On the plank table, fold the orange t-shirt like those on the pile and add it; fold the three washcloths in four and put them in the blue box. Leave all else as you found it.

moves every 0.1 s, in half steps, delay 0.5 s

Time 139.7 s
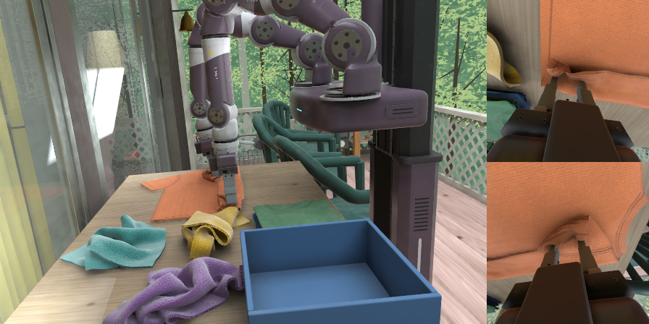C515 R471592548512599501495500600039e481467549 L486590485501600500494500600040e495464482

R469502500501500506500 L481504495
R467502499499500506500 L474502495
R465502500499500506500 L469502496
R465502500500500504500 L471504495
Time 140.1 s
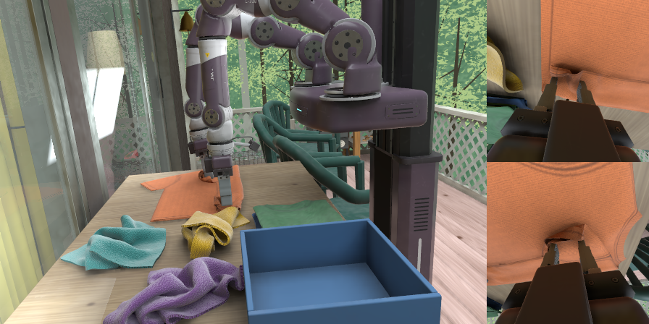C515 R465592548509600500495500600039e480468549 L483590485501600500495500600040e494465481

R464500499500500504500 L471502495
R464500499499500506500 L469502496
R463500501499500506500 L472502496
R466498502500500504500 L472498496
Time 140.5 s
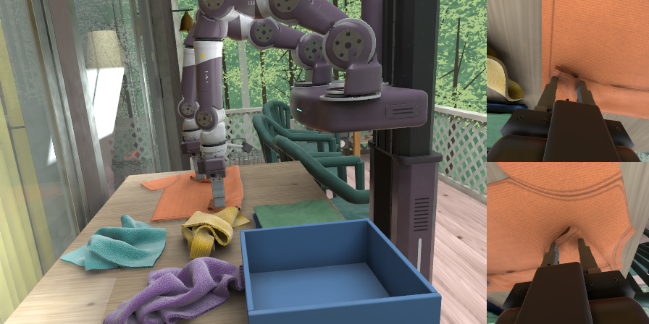C515 R458592547505600500495500600039e480469549 L478591484501600500495500600040e492466480

R478480499500500504500 L478480495
R492458498 L487460494
R499446498 L491450496
R500446500 L491450496
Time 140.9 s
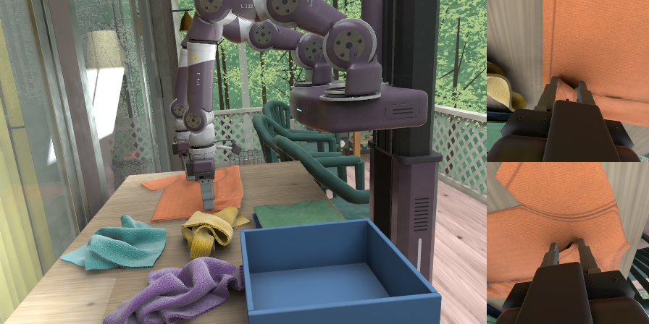C515 R450592548502600500495500600039e479471549 L471591483501600500494500600040e491468478

R497448499 L490450495
R497452499 L490454495
R500470500 L496472498
R502490499
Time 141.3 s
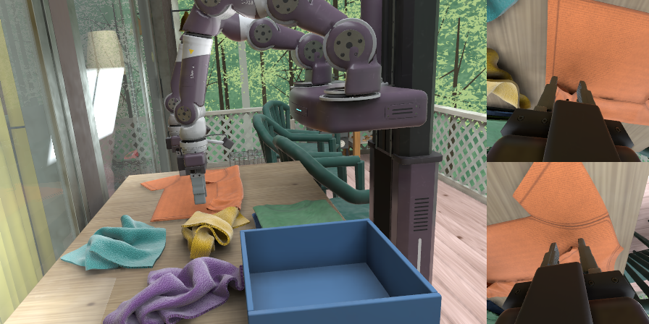C515 R446586548500600500495500600039e480469549 L466585482500600500494500600040e491465476

hold
hold
B501500500
B509500501
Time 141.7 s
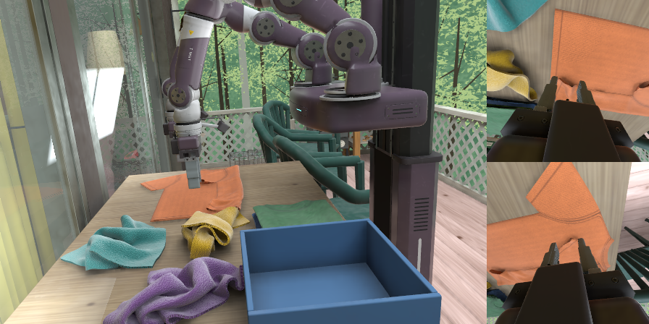C515 R445575547500600500495500600039e484460549 L464575481500600500494500600040e495457474

B522499502
B531498502
B531499502
B521499501
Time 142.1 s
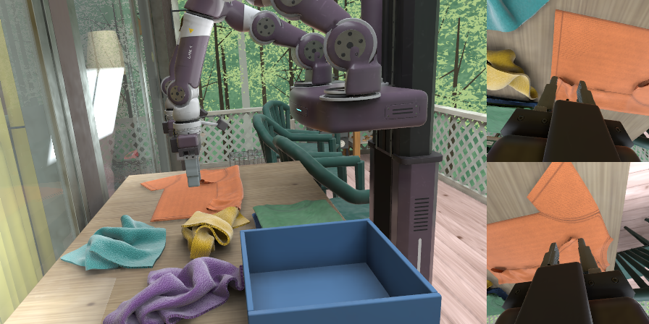C515 R445574547500600500495500600039e484459549 L464574481500600500494500600040e495456474

hold
hold
hold
hold
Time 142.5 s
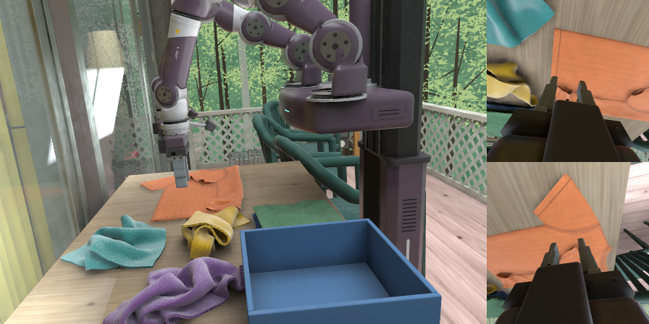C515 R435575547500600500494500600039e476459549 L454575480500600500494500600040e487456473

hold
hold
hold
R497502499500510500500 L499502498500486500500
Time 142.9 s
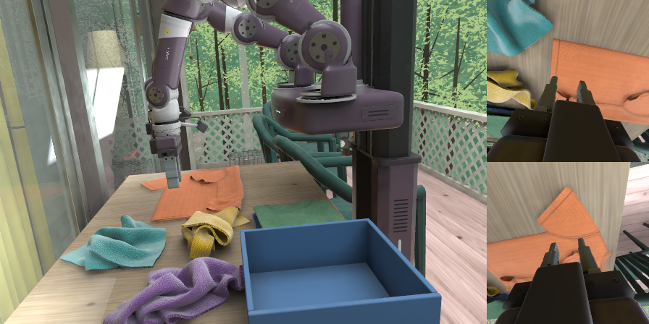C515 R432574547500600500494500600039e470459549 L451574480500600500494500600040e482456473

R490506499502518499500 L491506496500470500497
R487508498502522499500 L490508495499466498500
R489506497500522500497 L490506495497466499500
R489506497501522502500 L491506496498466501500
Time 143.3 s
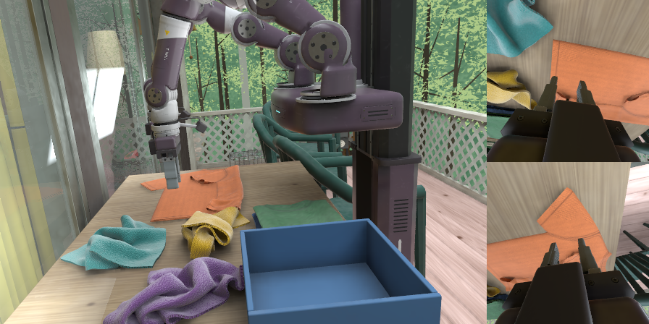C515 R431574547500600500494500600039e470459549 L451574480500600500494500600040e482456473

R489506497503522501500 L491506496500466500500
R487506498502522499500 L490506495500466500500
R487506498500522500500 L490508495497466499500
R489504497501522502500 L490506495497466499500
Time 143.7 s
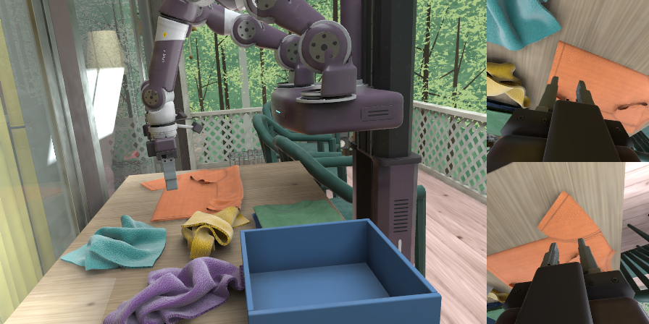C515 R429576546501600501508499600039e469461549 L449575479502600499474501596037e481457473

R489504497501522502500 L492506495500466500497
R489506497500522500500 L492506495500466500500
R487506498502524499497 L490506495498466501500
R488506500502522499500 L488506496498466501500
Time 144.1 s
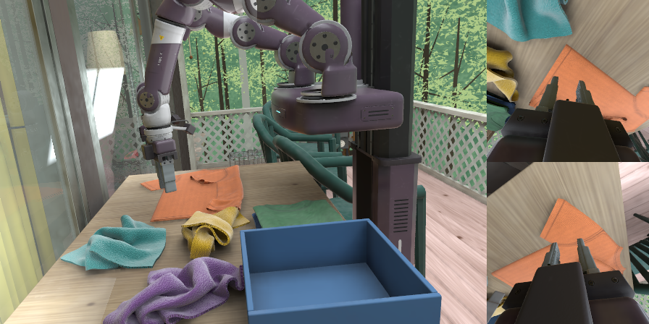C515 R426577546502600501524498597036e468464548 L446577478502600499449502586037e479459472

R489506497501522502500 L491506496500466500500
R489506497501522502500 L492508495499466498500
R489506497502522499500 L490506495497466499497
R487508498502522499500 L490506495498466501497
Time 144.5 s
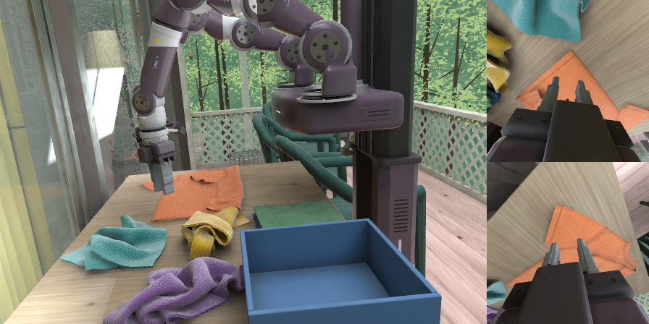C515 R423578545502600502540498591036e467466548 L444578477503600499429503570034e478461471

R487506498500522500497 L491506496500466500500
R490506499501522502497 L491506496500468500500
R490506499501522502500 L490506495498468501500
R487506498500522500500 L490506495497466499500
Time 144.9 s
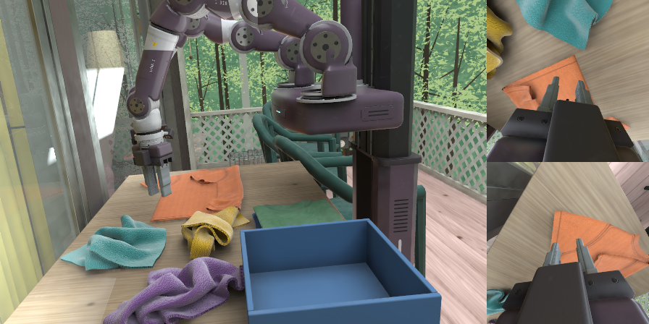C515 R420579545502600502555497583033e466469547 L441579476504600499413504549034e477464470

R487506498502522499500 L491508496499466498500
R487506498502522499500 L491508496500466500500
R489506497501520502500 L492506495500468500500
R494504499501512502500 L495504496498480501500
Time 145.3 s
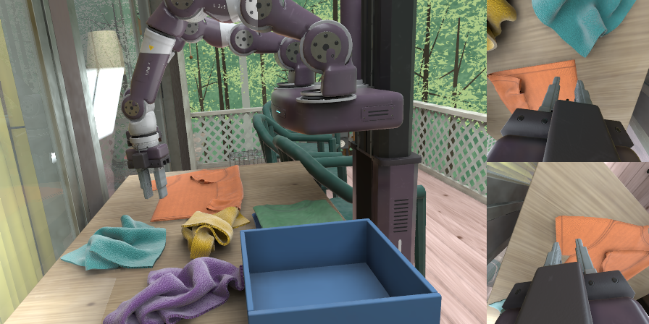C515 R417580545503600503569496573030e465473547 L439580475504600500403504526031e475466470

hold
hold
hold
R498514501500502500500 L503512498500498500500
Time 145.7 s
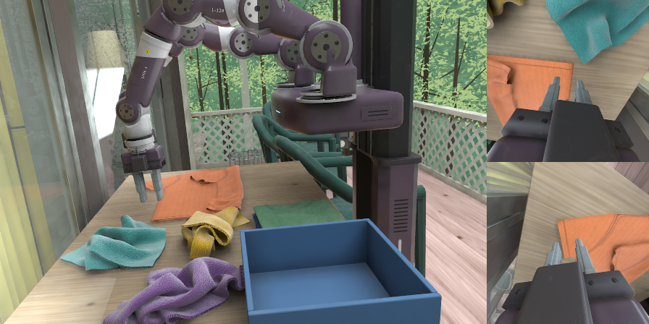C515 R414581544504600503580495560030e463477547 L436582474505600500400505500031e474468469

R497528502 L503526493500496500500
R497534502 L503532493500494500500
R496532500 L503532493500494500500
R497532502500502500500 L503530493500494500500
R497530502 L503528493
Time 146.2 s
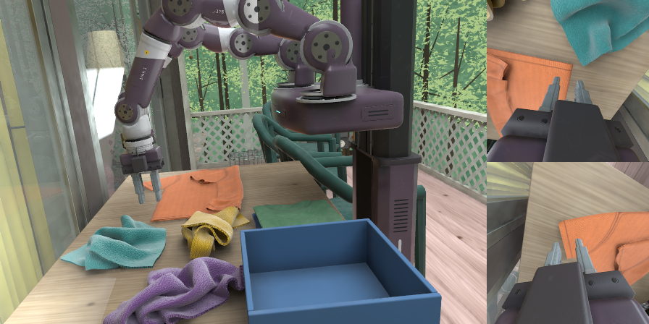C515 R414582544504600503582495557030e463478547 L436582474505600500400505494031e474469468

R498518501 L502518496501498502500
R500506500
hold
hold
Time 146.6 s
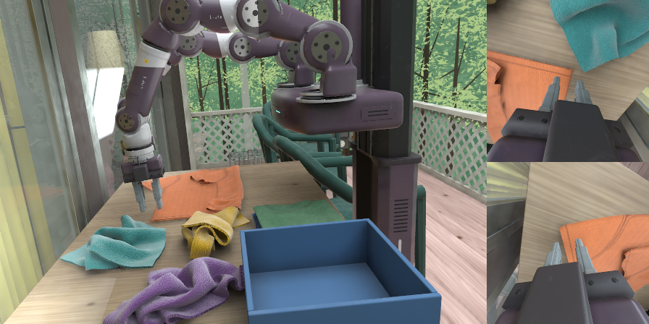C515 R413588545504600503582495556030e462484547 L436588473506600500401506490031e472474468

hold
hold
L500502500
R503504501 L502504499
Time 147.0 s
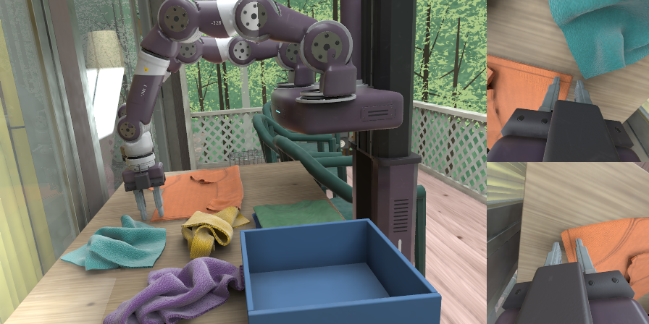C515 R412592545505600503583494556030e461489547 L436592472505600501401505488031e471477467

R503506501 L502506499
R502506499 L503506501
R502506499 L503504501
R502506499 L503506501
R501506502501500502496 L503506501500500500495
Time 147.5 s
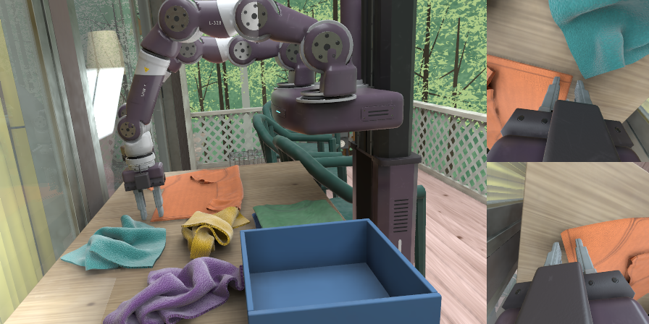C515 R412592545505600503583495556030e461488547 L436592472505600501401505488031e471477467

R504506502 L504506500
R506504501500500500496 L504506500500500500495
R504504502 L507506500
R504506502500500500495 L507506500500500500495
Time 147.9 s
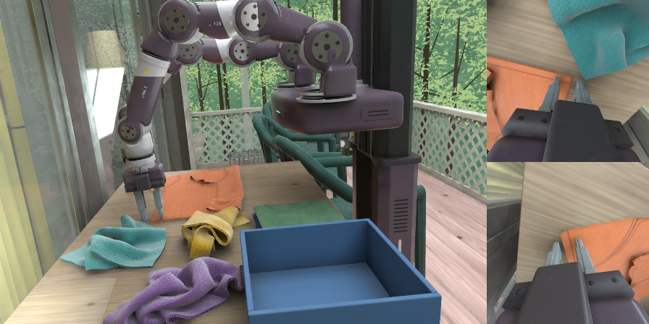C515 R412594545505600503583494556030e461490547 L436593472505600501401505488031e471478467

R506506501 L507506500
R506506501500500500497 L507506500500500500496
R507506503
R507506503500500500495 L507506500500500500497
